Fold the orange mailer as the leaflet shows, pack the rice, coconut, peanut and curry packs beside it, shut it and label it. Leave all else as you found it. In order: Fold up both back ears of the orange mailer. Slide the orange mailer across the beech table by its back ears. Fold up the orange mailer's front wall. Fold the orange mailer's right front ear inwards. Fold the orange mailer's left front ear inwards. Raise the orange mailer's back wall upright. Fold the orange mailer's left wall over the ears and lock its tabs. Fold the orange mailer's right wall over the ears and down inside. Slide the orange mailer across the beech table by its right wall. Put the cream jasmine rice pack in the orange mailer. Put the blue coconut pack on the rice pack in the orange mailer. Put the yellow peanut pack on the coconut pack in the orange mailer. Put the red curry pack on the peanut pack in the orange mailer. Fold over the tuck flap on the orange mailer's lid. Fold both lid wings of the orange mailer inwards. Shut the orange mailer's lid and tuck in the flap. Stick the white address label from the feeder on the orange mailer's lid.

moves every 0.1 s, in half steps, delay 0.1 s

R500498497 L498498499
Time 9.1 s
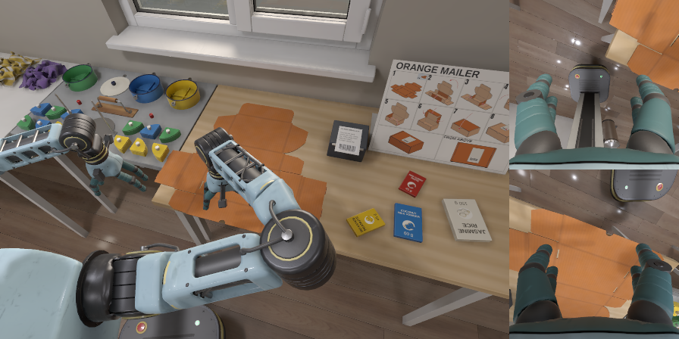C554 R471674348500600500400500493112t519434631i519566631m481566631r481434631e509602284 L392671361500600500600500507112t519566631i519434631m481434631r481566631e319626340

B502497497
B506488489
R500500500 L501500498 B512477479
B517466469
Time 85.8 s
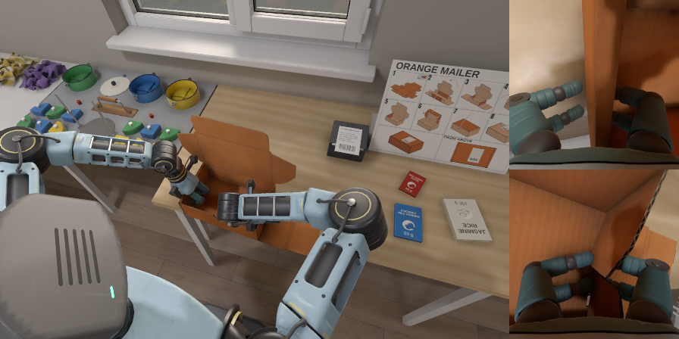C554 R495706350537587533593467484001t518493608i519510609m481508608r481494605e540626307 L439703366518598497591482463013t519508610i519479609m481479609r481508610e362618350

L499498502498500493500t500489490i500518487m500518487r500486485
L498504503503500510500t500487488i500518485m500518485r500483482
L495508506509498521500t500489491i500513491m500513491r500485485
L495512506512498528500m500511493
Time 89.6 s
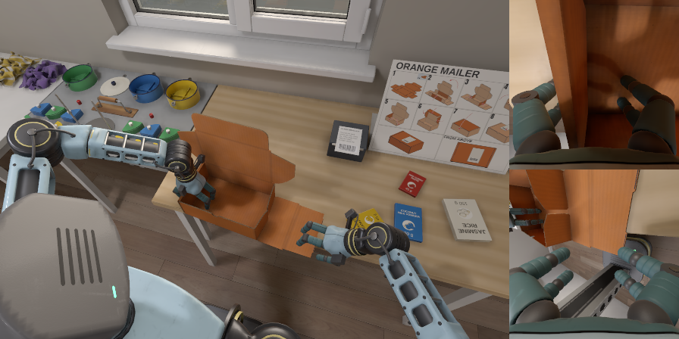C554 R526690318436571527566570473059t519462620i519538620m481538620r481462620e563632229 L440702366500600501593500463069t519543629i519457629m481457629r481544629e372615352

L500506497
L500510497
L500512497
L498516499
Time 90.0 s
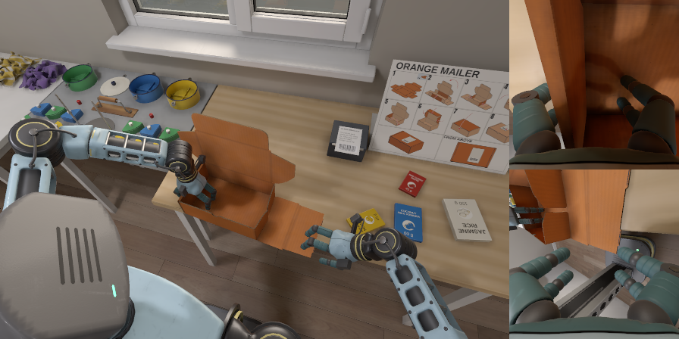C554 R527691318435570527565571474059t519462620i519538620m481538620r481462620e563632229 L441703366501600500593500463069t519543629i519457629m481457629r481543629e372615352

L497520498
L496520499500500503500
hold
hold
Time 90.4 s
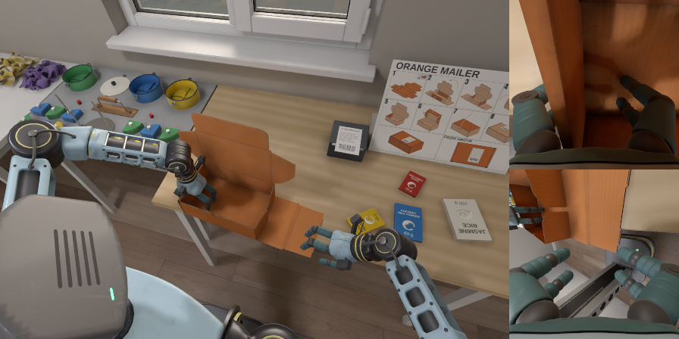C554 R527691318435571527565571474059t519462620i519538620m481538620r481462620e563632229 L441703366503600500593498463069t519543629i519457629m481457629r481542629e371616352

Lr500501501
hold
Lr500502501
Lt500501501r500502502
Li500499500
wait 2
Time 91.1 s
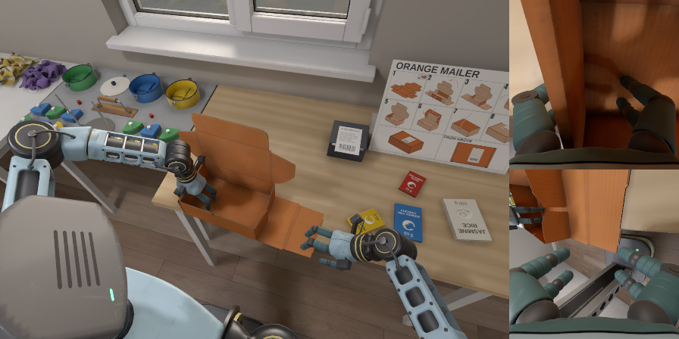C554 R527691318435571527565571474059t519462620i519538620m481538620r481462620e563632229 L441703366503600499593497463069t519543629i519457629m481457629r481543629e371616352

R495524504501500506500
R489546505503500510500
R485566507503502512500
R482566507505502511500
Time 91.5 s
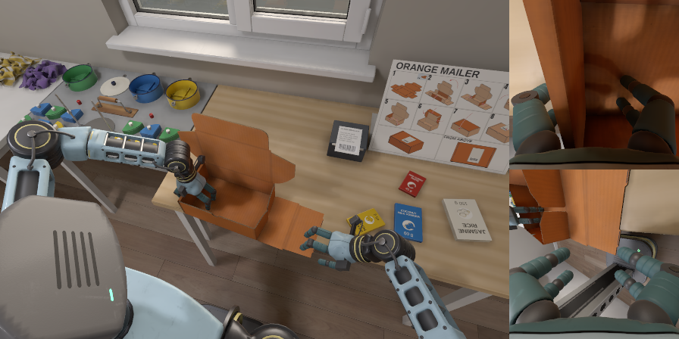C554 R526694318433569528564573474059t519462620i519538620m481538620r481462620e564633231 L441703366503600499593497463070t519543629i519457629m481457629r481543629e371616352

R474548508504502508500 Lr500503501
R463524513
R455508517 Lr500503502
R456496520
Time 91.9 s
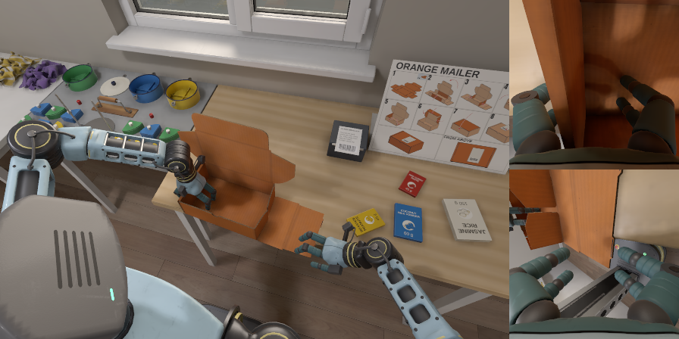C554 R521703320429564530559577475059t519462620i519538620m481538620r481462620e565634236 L441703366503600499593497463070t519543629i519457629m481457629r481543629e371616352

R465472517
R479446512500500503500
R487426511504500508500
R492420514505500514500
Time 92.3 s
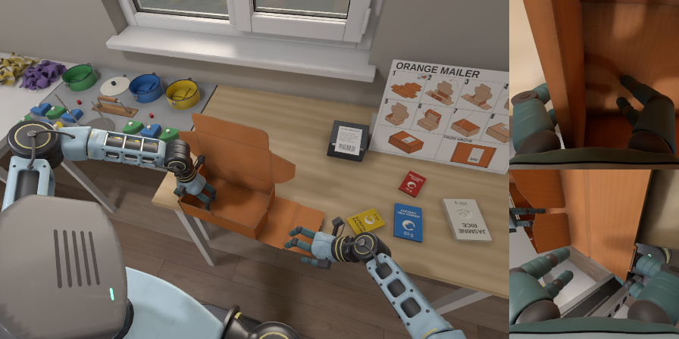C554 R516697323429564530559577475060t519462620i519538620m481538620r481462620e565634236 L441703366503600499593497462070t519543629i519457629m481457629r481543629e371616352

R490420520507500518500 Lr500503501
R490422527509500521500
R488424533512500528500
R483428537514500532500
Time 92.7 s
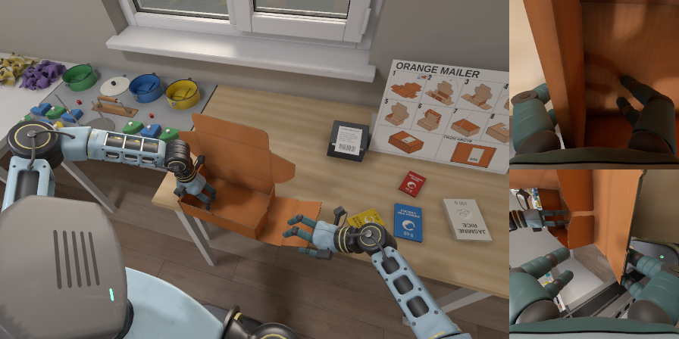C554 R514684326423555533551584479061t519462620i519539620m481539620r481462620e565633236 L441703366503600499593497463070t519543629i519457629m481457629r481543629e371616352

R477432538516500536500i500498499
R473438540518500540500
R467444538518500543500
R466450537518500543500
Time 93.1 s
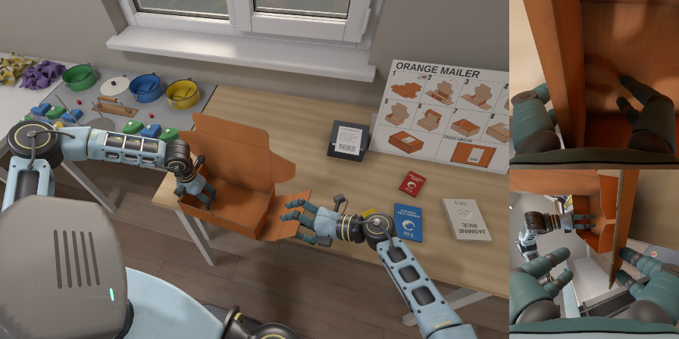C554 R511673332415537536535593486060t519462620i519538620m481539620r481462620e566633239 L441703366503600499593497463070t519543629i519457629m481457629r481543629e371616352

R462458535518500543500i500499500m500498500e505504544 Le518502503
R461464533518500543500
R453470530518500543500 Lr500504501
R451478526516502539500
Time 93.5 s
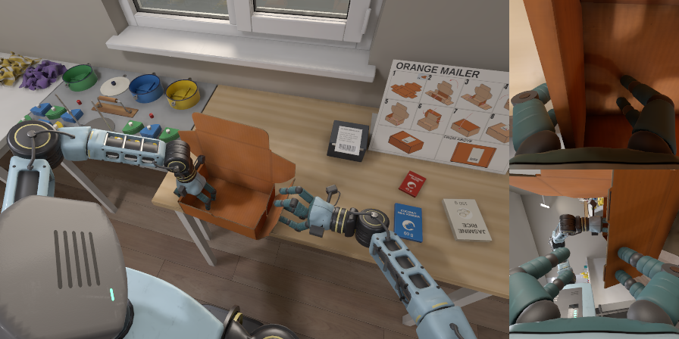C554 R505665338408511538510599496059t519462620i519538620m481538620r481462620e567634246 L441703366503600499593497463070t519543629i519457629m481457629r481543629e371616352

R461488519512502528500i500501500 Lt500500501
R476494510507502518500 Lt500499500
R489498505
R494498501
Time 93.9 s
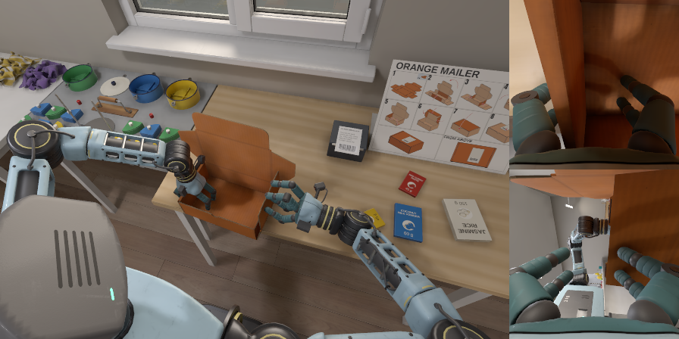C554 R498661342408491539491600504059t519462620i519538620m481537620r481462620e567636253 L441703366503600499593497462070t519543629i519457629m481457629r481543629e371616352

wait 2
Li500501500
Rm500501500
R497508500t500513490i500487490m500488490r500513490
R496518502
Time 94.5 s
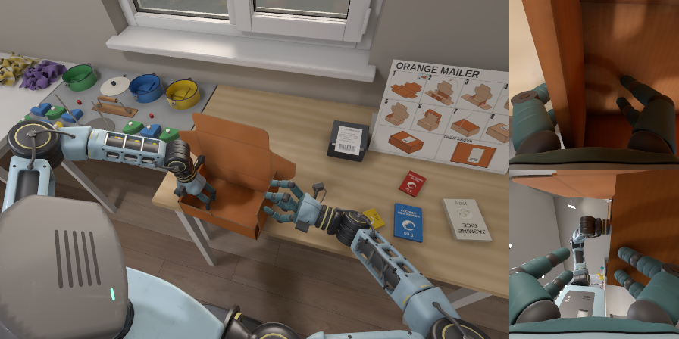C554 R498661342408490539491599504059t519462620i519538619m481537620r481462620e567636253 L441703366503600499593497462070t519543629i519457629m481457629r481543629e371616352

R495530504t500511491m500489491r500512491
R495536504t500501499i500497499m500498499r500502499
R493542502t500506497i500490495m500490495r500510495
R493544502t500511493i500483490m500483490r500517490
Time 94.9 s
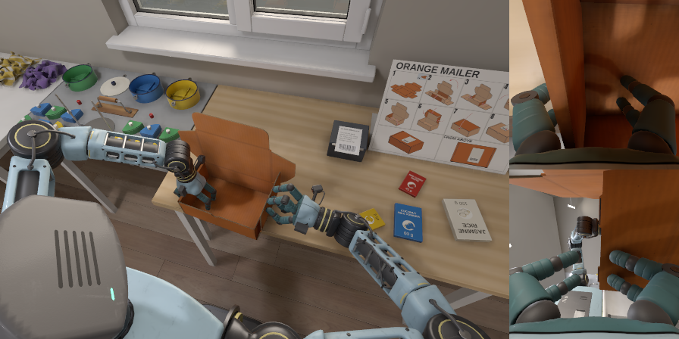C554 R497666342408490539491599504035t519474611i519526611m481525611r481474611e567638256 L441703366503600499593497462070t519543629i519457629m481457629r481543629e371616352

R493548502497500498500t500515490i500479485m500479485r500522484
R493548502496500492500t500497501i500504502m500505502r500496501
R493550502493500482500i500511506
R493552502489500475500t500495502i500517509m500518509
